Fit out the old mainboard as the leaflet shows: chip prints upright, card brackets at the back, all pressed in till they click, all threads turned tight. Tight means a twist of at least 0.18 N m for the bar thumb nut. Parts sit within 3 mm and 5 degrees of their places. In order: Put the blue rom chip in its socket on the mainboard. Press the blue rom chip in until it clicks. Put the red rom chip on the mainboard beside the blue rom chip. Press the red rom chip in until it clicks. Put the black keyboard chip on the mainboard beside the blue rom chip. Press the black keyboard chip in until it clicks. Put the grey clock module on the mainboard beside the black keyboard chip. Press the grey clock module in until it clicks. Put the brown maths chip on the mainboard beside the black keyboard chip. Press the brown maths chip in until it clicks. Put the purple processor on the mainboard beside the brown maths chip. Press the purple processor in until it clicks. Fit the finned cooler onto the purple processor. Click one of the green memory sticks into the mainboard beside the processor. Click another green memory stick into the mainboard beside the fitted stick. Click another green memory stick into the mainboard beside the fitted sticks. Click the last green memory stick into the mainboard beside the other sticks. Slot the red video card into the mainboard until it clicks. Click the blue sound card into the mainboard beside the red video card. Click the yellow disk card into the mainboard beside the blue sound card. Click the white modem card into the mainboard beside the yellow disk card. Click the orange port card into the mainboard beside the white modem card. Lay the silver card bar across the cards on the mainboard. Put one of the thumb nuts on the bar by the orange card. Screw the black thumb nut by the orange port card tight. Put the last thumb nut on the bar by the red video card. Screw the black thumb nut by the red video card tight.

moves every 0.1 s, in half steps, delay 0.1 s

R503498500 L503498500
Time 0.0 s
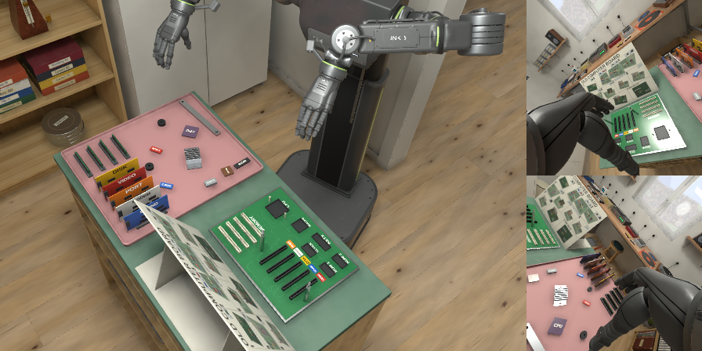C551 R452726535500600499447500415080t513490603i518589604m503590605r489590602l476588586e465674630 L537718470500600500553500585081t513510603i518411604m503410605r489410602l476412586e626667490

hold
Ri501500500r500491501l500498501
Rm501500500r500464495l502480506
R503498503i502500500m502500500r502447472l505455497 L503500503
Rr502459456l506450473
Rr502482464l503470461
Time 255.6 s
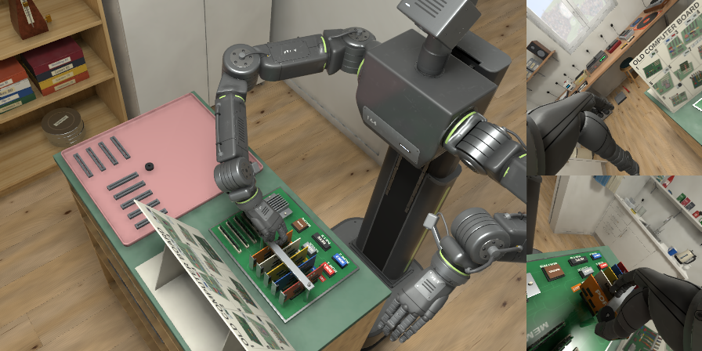C551 R515773426500600500585500447050t514506604i520569605m505568605r492533556l482532550e495712508 L571716351500600500579500561081t513510603i518411604m503410605r489410602l476412586e662692378

R486498512t500518498i499492499m500492498r500500497l501500498
R483500515t501526496i499488498m500489497
R485500510t501527494i499489498m499490497r500500497l501500498
R491498508t499498501i501503501m500504502r500500502l500500501
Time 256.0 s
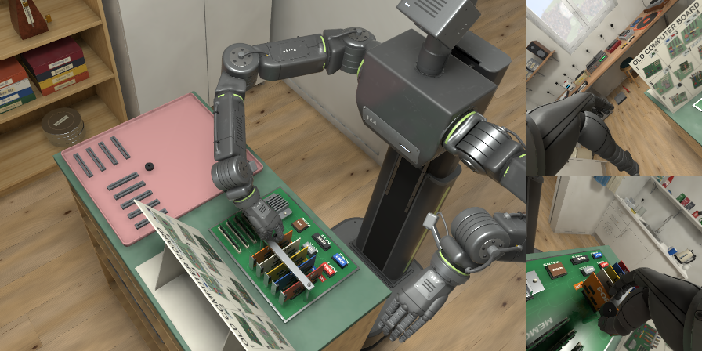C551 R513773427500600500585500447027t514519604i519559604m505559603r492533553l483532549e495713510 L571716351500600500579500561081t513510603i518411604m503410605r489410602l476412586e662692378

Rt498492501i501507502m500507503r500500502
Rt498490501
Rt499502500i500497500m500498500r500500501
Rt500506500i500494500m500496500
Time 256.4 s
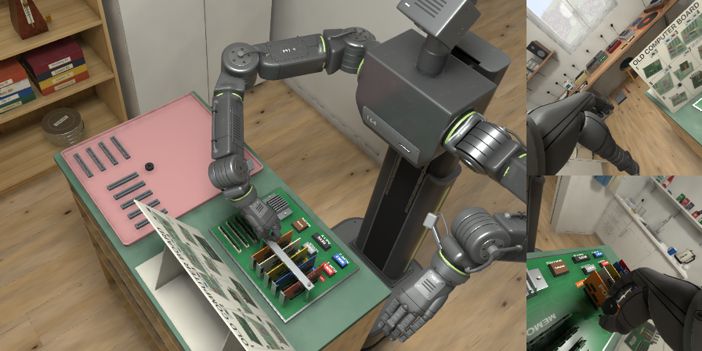C551 R513773428500600500585500447037t512514604i520563606m505564605r492533555l482532550e495713510 L572716351500600500579500561081t513510603i518411604m503410605r489410602l476412586e662692378

Rm500496500
Rt500505500i500495500m500496500
Rt500504500i500494500m500496500
Rt500499500i500494500m500496500
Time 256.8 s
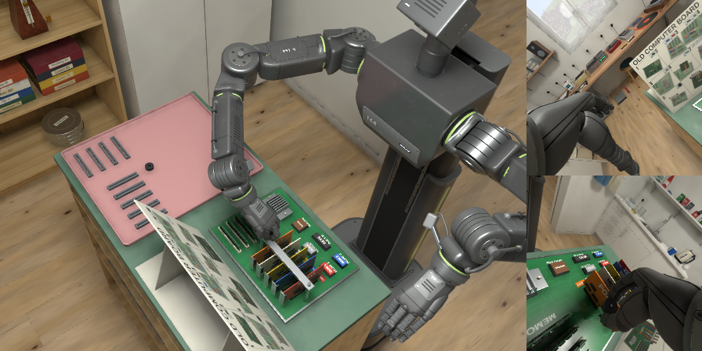C551 R512773428500600500585500447024t512520605i520556606m505558605r492533555l482532550e495713510 L571716351500600500579500561081t513510603i518411604m503410605r489410602l476412586e662692378

Ri500494500m500496501
Ri500499500m500496501
Rm500495500
Rm500494499
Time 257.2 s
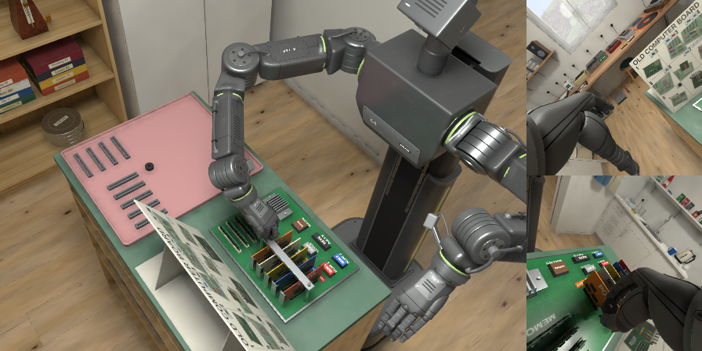C551 R512773428500600500585500447022t512519605i520553606m505553606r492533555l482532550e495713510 L572716351500600500579500561081t513510603i518411604m503410605r489410602l476412586e662692378

Rt501508499i499494498m500496498
Rt502519495i498488496m500491495r500501498l500501499
Rt503528490i497484494m499487493r500500497l501500498
Rt502526491i498485495l501500498
Rt501521493i498487496m499489495r500500498l501500498
Rt501523492i498486495m500488495r500500498l500500498
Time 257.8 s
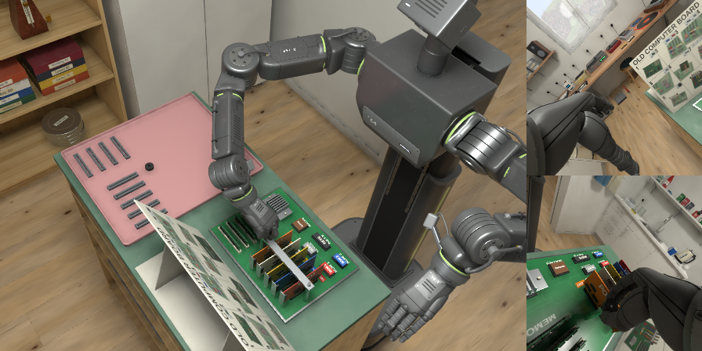C551 R512773428500600500585500447017t513522604i520551606m504552605r492534552l483533547e495713510 L572716351500600500579500561081t513510603i518411604m503410605r489410602l476412586e662692378

Rt501526490i497485494m500487494r500500498l500500498
Rt501528489i497484493m500486493r500500498l500500498
Rt500520493i498488495m500489495r500500498
Rt500522493i498487495r500500498l500501498
Rt501525491i497486495m499487494r500501498
R500500503500502500500t501528489i497484494m499486493
R500500503500520500500l500501499
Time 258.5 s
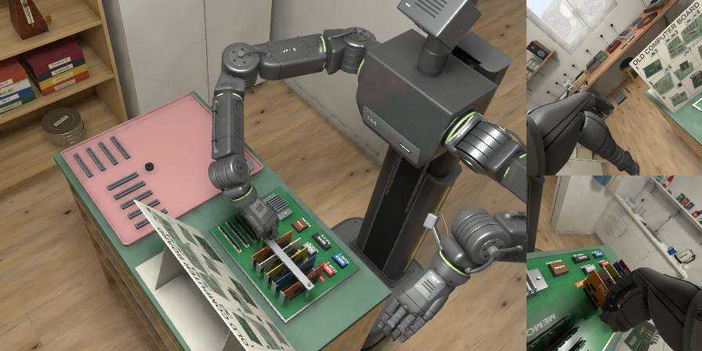C551 R512773428500600500585500447017t513522604i520551606m504552605r492534548l482534544e495713510 L572716351500600500579500561081t513510603i518411604m503410605r489410602l476412586e662692378

R500500503500542500500r500501499
R500498503498558501500
R498498501498566501500
R498498501498570501500
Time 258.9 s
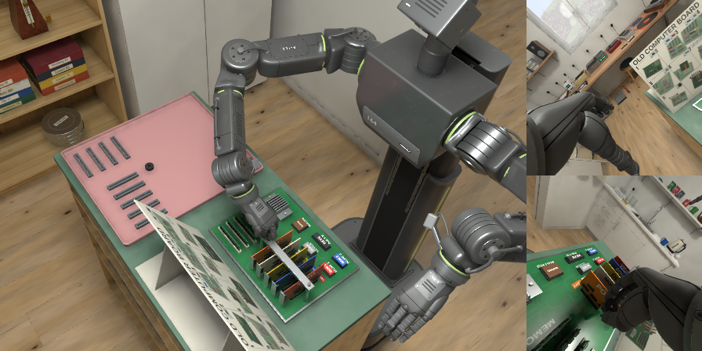C551 R513773428500600500572500430016t511522604i522549605m504552605r492535547l482535543e494710515 L572716351500600500579500561081t513510603i518411604m503410605r489410602l476412586e662692378

R496498501500572500500t505527489i495487494m500485493r499501499
R496498501499572498500
R496498501499572498500t508527489
R494498502497572500500
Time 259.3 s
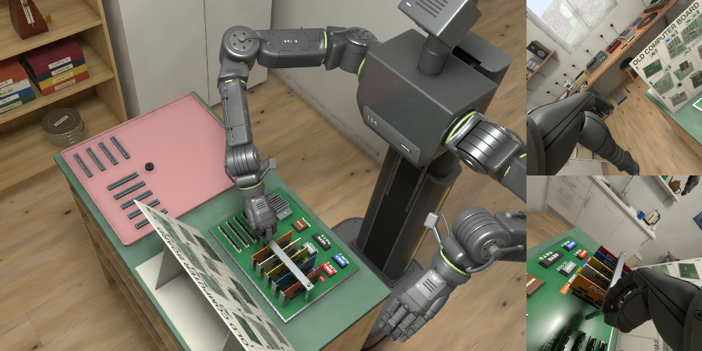C551 R513773428500600501541501409016t507523604i520549605m505553605r491536547l482535543e494702517 L572716351500600500579500561081t513510603i518411604m503410605r489410602l476412586e662692378

R494498502500572500500t511527489
R494498502500572500500
R494498502500570500500
R493498504498560501500
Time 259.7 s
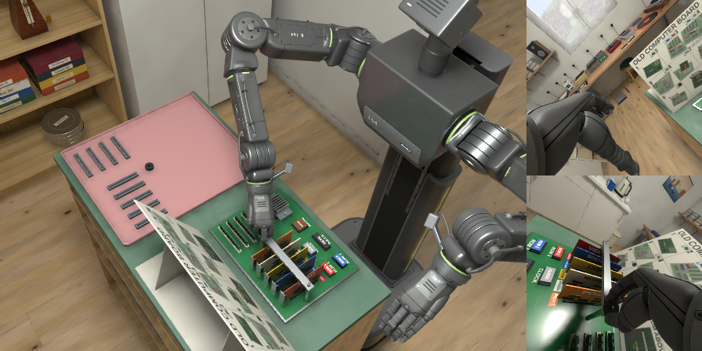C551 R513773428500600501500501400015t507523603i520548605m505554606r491536547l482535543e497691514 L572716351500600500579500561081t513510603i518411604m503410605r489410602l476412586e662692378

R493498504497546500500t512527490m499482492
R498500504500492500500
Rt513527489
hold
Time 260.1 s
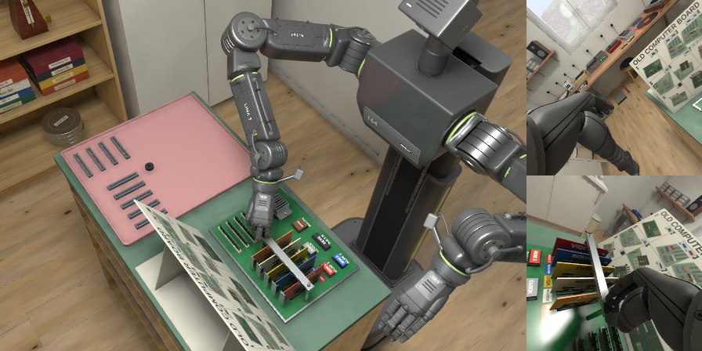C551 R513774428501600501489501401015t507524603i520549605m502554606r491536547l482535543e497692514 L572716351500600500579500561081t513510603i518411604m503410605r489410602l476412586e662692378

hold
Rt512526489i497485494
Rt509519494i498490496m502488495e497508503
Rt502506499i499497499m501496499
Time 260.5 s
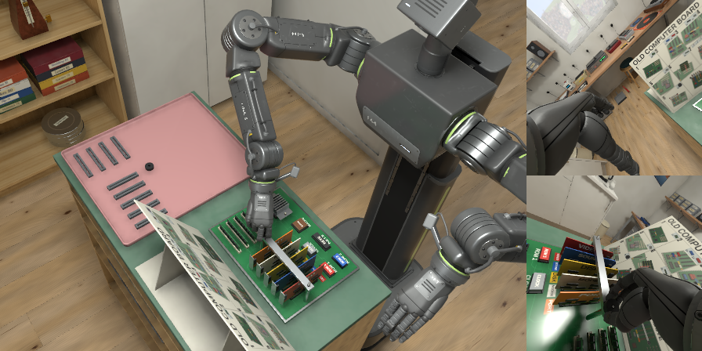C551 R513773428500600501496501400015t509523604i520549605m502553606r491536547l482535543e497691513 L571716351500600500579500561081t513510603i518411604m503410605r489410602l476412586e662692378

Rt499499500i500501500m499500500
Rt500499500i500501500m499501500
Rt501498500i500502500m499501500
Rt501498500i499502500m500502500
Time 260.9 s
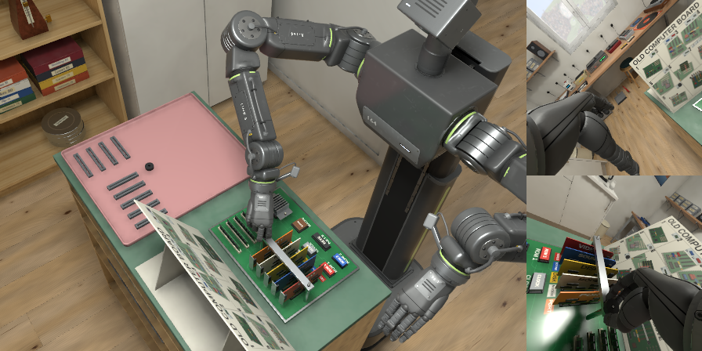C551 R513773428500600501496501400020t509521604i521551605m501556606r491536547l482535543e496692514 L572716351500600500579500561081t513510603i518411604m503410605r489410602l476412586e662692378

Rt501495500i500509500m501506499r500500501l500500501
Rt502492500i500515499m502509499r500499503l500499503
Rt503494500i499515499m503507499r500499506
Ri499511500r500499505l501499504
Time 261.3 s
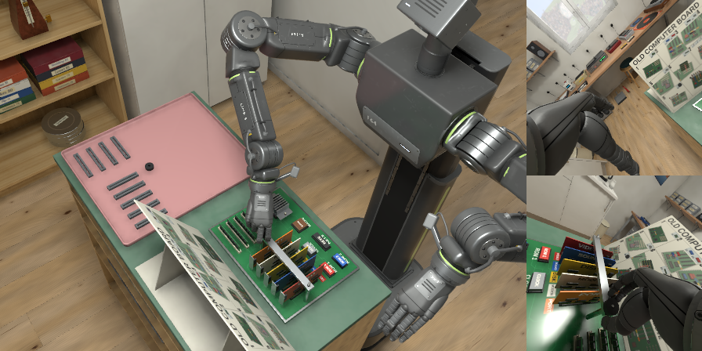C551 R513774428500600501496501400037t511514604i520565605m503564605r491535550l482534545e496692514 L571716351500600500579500561081t513510603i518411604m503410605r489410602l476412586e662692378

Ri500501500m502501500r500500502l500500503
Rt501500501i500497501r500500502
R503496503l500500501
R501486504i500497500r500500502l501500501
R498474507t500501500i500499500r500499502l501499502e498496515
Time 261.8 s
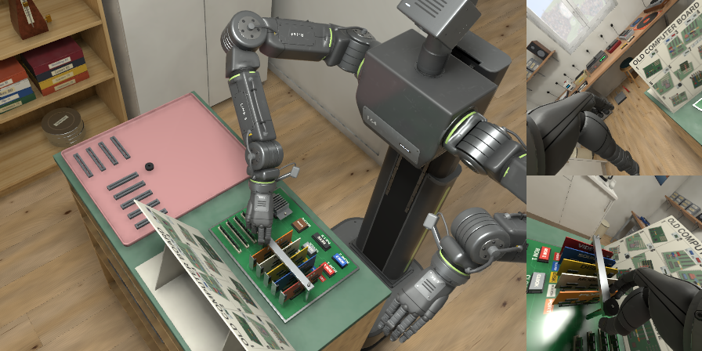C551 R513773428500600501496501400039t512514605i519567606m505565605r491534554l482533548e497691514 L572716351500600500579500561081t513510603i518411604m503410605r489410602l476412586e662692378

R486458515t501508499i500497500m500496500r500500501l501499501e492504536
R468454531t501511498i500496499m500495499r500500498l500500499
R437468555500502500500t500503500i500498500m500498500r500500501l500501500
R411490578500504500500t499495500m500502500r500500501l500500501e487524597
